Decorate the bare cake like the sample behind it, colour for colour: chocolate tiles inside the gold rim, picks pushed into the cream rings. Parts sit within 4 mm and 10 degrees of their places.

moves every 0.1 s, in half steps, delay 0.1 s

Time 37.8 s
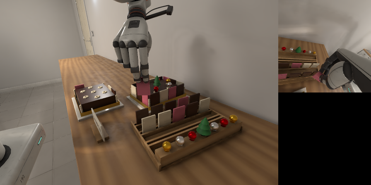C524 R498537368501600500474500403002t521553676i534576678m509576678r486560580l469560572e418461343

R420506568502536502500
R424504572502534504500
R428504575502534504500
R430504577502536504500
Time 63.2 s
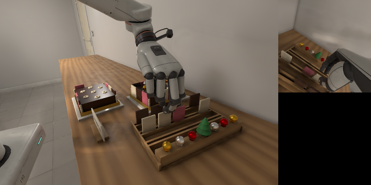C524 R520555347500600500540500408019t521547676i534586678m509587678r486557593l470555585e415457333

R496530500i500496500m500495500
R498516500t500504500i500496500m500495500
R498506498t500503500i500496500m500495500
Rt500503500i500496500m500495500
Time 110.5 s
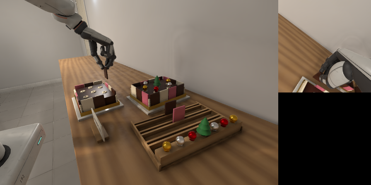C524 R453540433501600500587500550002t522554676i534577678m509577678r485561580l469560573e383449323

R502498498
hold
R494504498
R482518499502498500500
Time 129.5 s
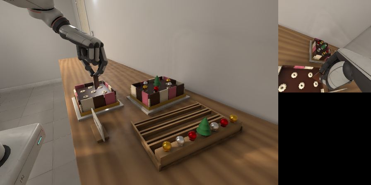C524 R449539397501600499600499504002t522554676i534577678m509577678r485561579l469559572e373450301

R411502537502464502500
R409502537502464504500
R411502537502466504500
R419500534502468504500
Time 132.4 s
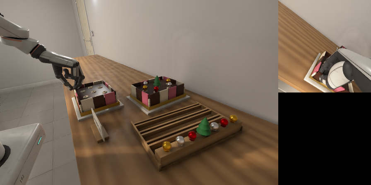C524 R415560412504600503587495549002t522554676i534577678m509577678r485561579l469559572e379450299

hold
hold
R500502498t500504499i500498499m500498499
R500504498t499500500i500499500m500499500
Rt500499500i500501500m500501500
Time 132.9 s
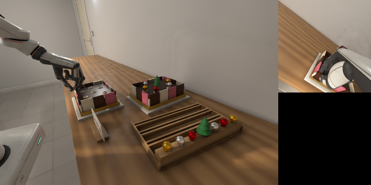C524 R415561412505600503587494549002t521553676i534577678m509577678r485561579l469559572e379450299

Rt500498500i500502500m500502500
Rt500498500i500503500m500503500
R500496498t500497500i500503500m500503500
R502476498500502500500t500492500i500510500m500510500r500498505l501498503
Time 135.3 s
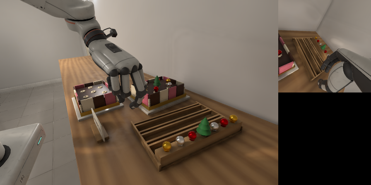C524 R491552349500600500579500439036t521538676i534595678m509595678r486557594l470555584e379448316

R563502413498536498500
R565502411498536500500
R563504411498536500500
R559508418496532498500
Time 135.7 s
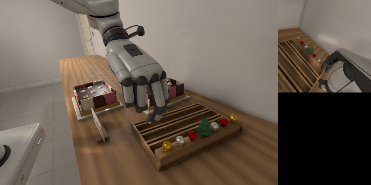C524 R505552330499600501560501420036t521538676i534595678m509595678r486557594l470555584e391449320

R552514428496530498500
R536524449498524498500
R523528468498516498500
R509518485498508498500
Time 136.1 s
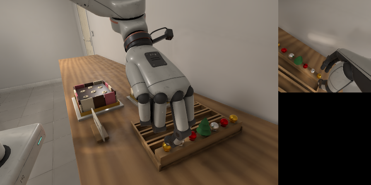C524 R515556317500600501542501409036t521538676i534595678m509595678r486557594l470555584e404452322

hold
hold
hold
R496520500t500502500i500496500m500497500
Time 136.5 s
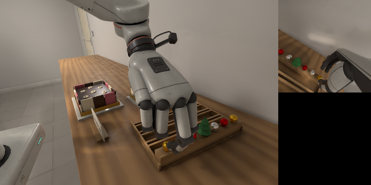C524 R516558316500600500540500408036t521538676i534595678m509595678r486557594l470555584e406452322

R496538500t500504500i500494500m500495500
R496536502i500494499
R498520500t500503500i500494499m500495500
R498508500t500503500i500494500m500495500
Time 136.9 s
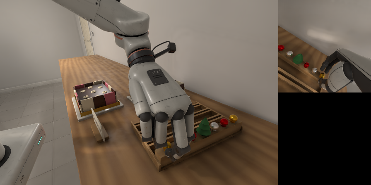C524 R516565316500600500540500409027t521542676i534589678m509590678r486557594l470555584e408453323

Rt500503500i500496500m500495500
Rt500503500i500496500m500495500
Rt500504500i500495500m500495500
Rt500504500m500495500
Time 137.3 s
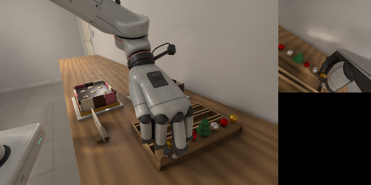C524 R515565316500600500540500409018t522545676i534583678m509584678r486557594l470555584e409453323

Rt500499500i500495500m500500499
Rt500502499i499499499m500499499
Rt500507498i499498499m500497498r500500498l500500498
Rt501511498i499498499m500495499r500500496l501500496
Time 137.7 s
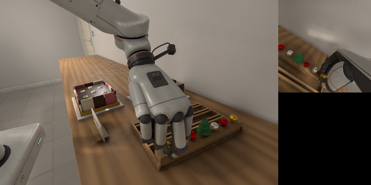C524 R515565316500600500540500409016t521545676i534581678m509583677r486557594l470555584e409453323

R498494498t501508498m500497499r500500496l501501496
R498470498m499496499r500500496l501501496
R498440500500502500500r500500496l501501496
R494414506500512500500r500500496
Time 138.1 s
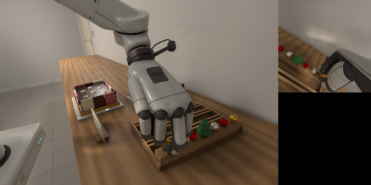C524 R515559316501600500540500408014t522546676i534581678m509583678r486557588l470557579e406452323

R487404517500520500500m500496498r500501496l500501497
R469422542500524502500t500508498i499496498m500495498r500501496l500501497
R449450564500526502500t500509498r500501496l500501497
R438476579500528502500r500501496l500501497
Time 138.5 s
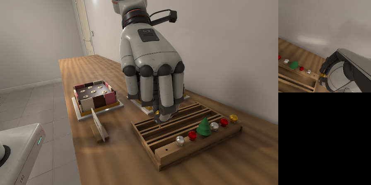C524 R509543324501600500523500403014t522546676i534580678m509582678r486558583l470558575e402451324

R431492583500528502500
R431502585500528502500r499502498l500501498
R431504583502528502500
R431504585502528502500
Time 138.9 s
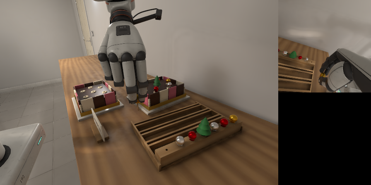C524 R496542340502600499504499400014t522547676i534581677m509582678r486559581l469559572e401451327

R431504583502526504500r500502499
R431504585502526504500
R431504585502528502500
R429504585502528502500
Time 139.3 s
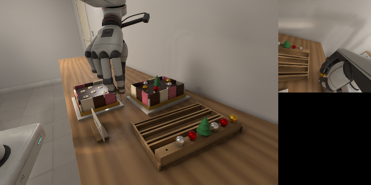C524 R479542361502600499481499402014t522547676i534581677m509582678r486561580l469559572e402453334

R429504585502528504500
R431504583502528502500
R433506581502528502500
R431504583504528502500
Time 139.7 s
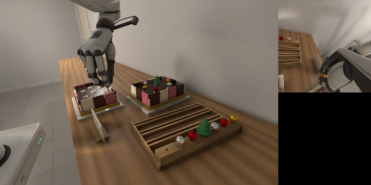C524 R464543380501600499461499408014t522547676i534581677m509582678r486561580l469559572e403455341

R431504583504526502500
R429504583502526502500
R431504581502528502500
R433502581504528502500
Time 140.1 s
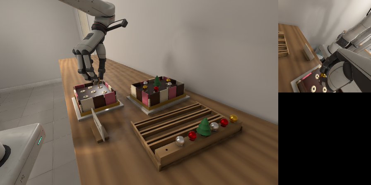C524 R449544398501600498443499418014t522547676i534581677m509582678r486561580l469559572e404458349

R433502581504526502500
R434502579504526500500t499508498m500494497
R438504571504526500500
R451502556504520502500
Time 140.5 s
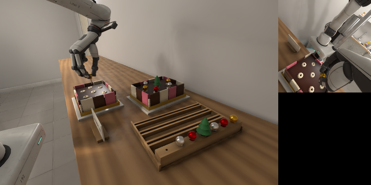C524 R437544414501600499429500429014t521546676i534580677m509582678r486561580l469559572e404461355

R467500539504514502500
R482500521
hold
hold
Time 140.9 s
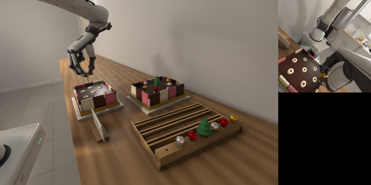C524 R431545422501600499423500436014t521546676i533580677m509582677r486561580l469559572e404463359

hold
hold
R504514494
R511528493
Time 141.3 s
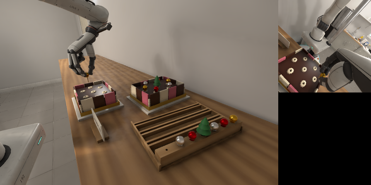C524 R431545422500600500423500436014t521546676i533580677m509582677r486561580l469559572e404463359

R508532495
R502528496502500500500
R500526498t500509498i500498500
R500526498
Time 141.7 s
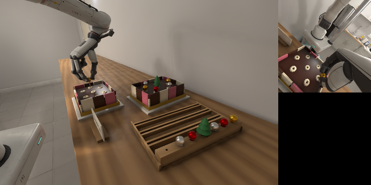C524 R433552421500600501423500436014t521546676i534580677m509582677r486561580l469559572e405463359

R498524498
R498520498
R500514498
R500508496
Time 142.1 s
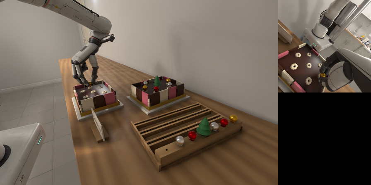C524 R433558421500600501423500436014t521546677i534580678m509582678r486561580l469559572e406464361

R500502496
R498500498
hold
hold
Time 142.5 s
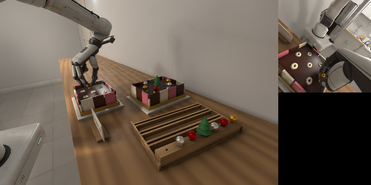C524 R433559421500600501423501436014t521546677i534580678m509582678r486561580l469559572e406465361

R500500498t500507498m500496498
R500502498t500502500i500499500m500498500
Rt500499500i500501500m500501500
Rt500498500i500502500m500501500
Rt500498500i500503500m500502500
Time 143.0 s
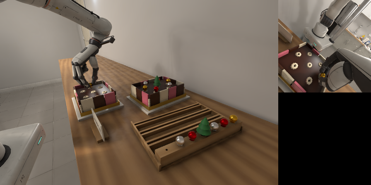C524 R433559421500600501423501436016t521545677i534581678m509583678r486561580l469559572e406465361

R500498498t500498500i500503500m500503500
R500476498t500495500i500507500m500507500r500499502l500499502
R504452494500498500500t500493500i500511500m500510500r500500505
R528440480500488500500t500495500r500498505l500499506
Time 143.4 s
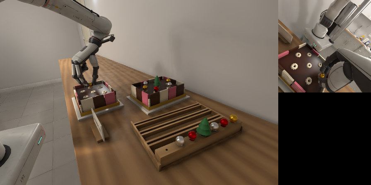C524 R433554421500600501424501435028t521540677i534589678m509590678r486560582l469558573e405464360

R555442466500478500500t500498500r500495506l502496506
R576462454498474500500r500497508l501498508
R586484449498474500500
R593498445498474500500r500501505l500501504
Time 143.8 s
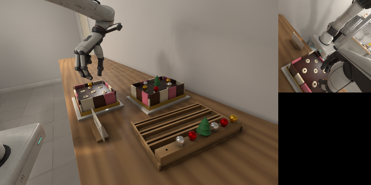C524 R446546413499600502435501424035t521538677i534594678m509595678r486556590l469555581e407463357

R591504445498474498500r500500503l501500503
R591506445496474498500
R591506445496474498500
R593506443498472498500
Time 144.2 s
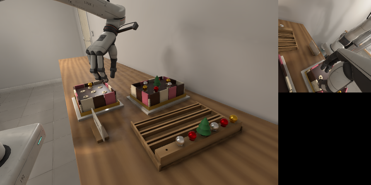C524 R466546402499600501451500413035t521538677i534594678m509595678r486557594l470555585e412464356

R593504443498472498500
R593504443498472496500
R593506445498472496500
R593504445500474498500
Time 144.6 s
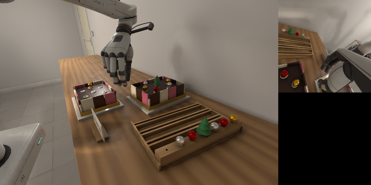C524 R488548389499600500473500404035t521538677i534594678m509595678r486557594l470555585e419466353

R593504443500474498500
R593504443500472496500
R591504445500472496500
R591502445498472496500
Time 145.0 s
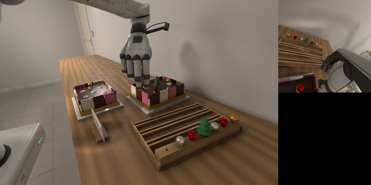C524 R509549377499600501493501400035t521538677i534594678m509595678r486557594l470555585e425468350

R591504445498474496500
R591504445500474496500
R591504443500472498500
R593504443500472498500
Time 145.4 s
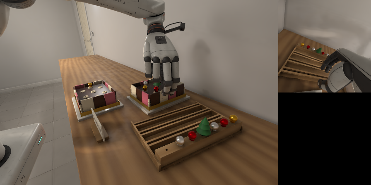C524 R529550365498600500513500401035t521538677i534594678m509595678r486557594l470555585e432472346

R593506445500474496500
R590506447500474496500
R591504445500472496500
R591504443500472496500
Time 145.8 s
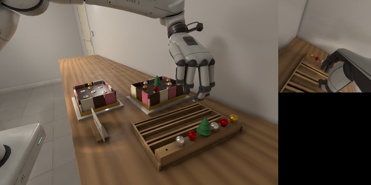C524 R546551355498600500531501405035t521538677i534594678m509595678r486557594l470555585e438476344

R591506445500474496500
R584510451500476496500
R576516456500476494500
R555524466500482494500
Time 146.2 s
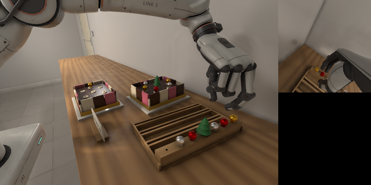C524 R565553344498600500549501413035t521538677i534594678m509595678r486557594l470555585e447483339

R532526478500488496500
R515516491
hold
R500500500
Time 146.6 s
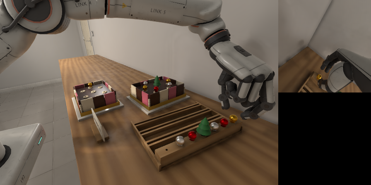C524 R572558340499600500555500417035t521538677i534594678m509595678r486557594l470555585e451487337

hold
hold
hold
R498518500t500506500i500495500m500495500
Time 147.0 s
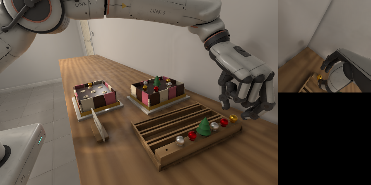C524 R572558340500600500555500417035t521538677i534594678m509595678r486557594l470555585e451487337

R498538502
R498538502i499494500m500495500
R498520500t500505500i499494500m500495500
R498506500t500505500i500494500m500495500
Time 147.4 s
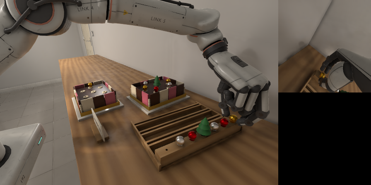C524 R572565341500600500555500417023t521544677i533588678m509589678r486557594l470555585e451488337

Rt500505500i500494500m500495500
Rt500505500i500494500m500495500
Rt500501500i500499500m500499500
R498498498t500505498i500498499m500498499r500500499l500500499
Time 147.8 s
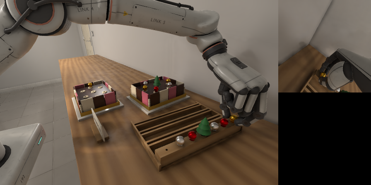C524 R572565341500600500555500417016t521547678i534583679m509585679r486557594l470555585e451488337

Rt501510497i499497498m500497498r500501496l500500497
Rt501512496i499495498m500495497r500500496l501500496
Rr500500496l501501496
Rr500500496l501501496
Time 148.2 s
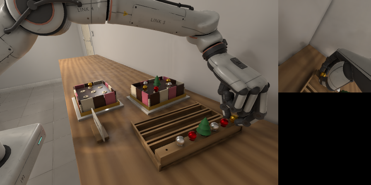C524 R572565341500600500555500417014t521548676i534583678m509585678r486557590l470556581e451488337

R498492500r500500496l501501496
R498468500r500501496
R498440500r500501496l500501497
R492414499500512500500
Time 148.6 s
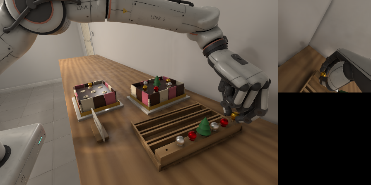C524 R572559341500600500555500416014t522548676i534583678m509585678r486558585l470557577e450487337

R484406505500526500500r499501496l500501497
R456424519500532500500
R425446530500534502500r499501497l500501497
R405468537500534502500
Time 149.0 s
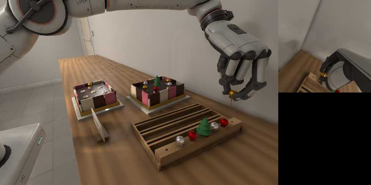C524 R563542344501600500535500406014t521548676i534583678m509585678r486558581l470558573e449486340

R399488538500536502500r500502499l500501499
R399500540500536504500
R399504540500534504500
R397504538500534504500r499502499
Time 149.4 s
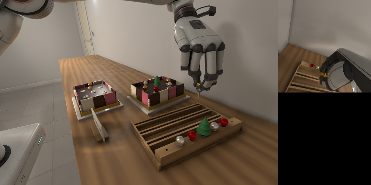C524 R542541353502600501509500400014t521548676i534583678m509585678r486560580l469559572e438475343

R397504538500536506500
R399504538500536506500
R399504538500536504500
R399504538500536504500
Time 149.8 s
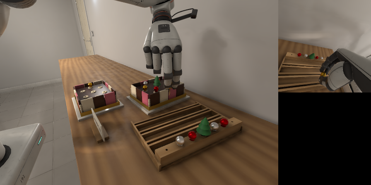C524 R523542361502600500486500401014t521548676i534583678m509585678r485561579l469559572e432471344

R399504538500534504500
R399504540500534504500
R397504538500536504500
R399504536502536504500
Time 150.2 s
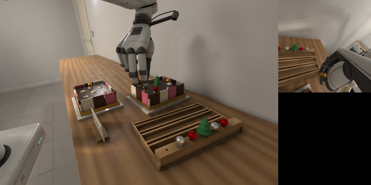C524 R498542371502600500457501410014t521548676i534583678m509585678r485561579l469559572e423465345

R399504538502536504500
R399502538500534504500
R399504538500534504500
R397504538502536504500
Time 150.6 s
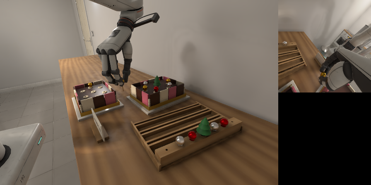C524 R479543378502600499438501422014t521548676i534583678m509585678r485561579l469559572e417461345

R399502536502536504500
R403500534502534504500
R411502531502530504500
R428502524502524504500
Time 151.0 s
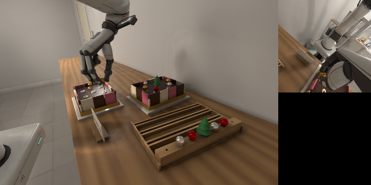C524 R459544387501600499420501440014t521548676i534583678m509585678r485561579l469559572e409457343

R446500518502518502500
R471500510502510502500
R490500501
hold
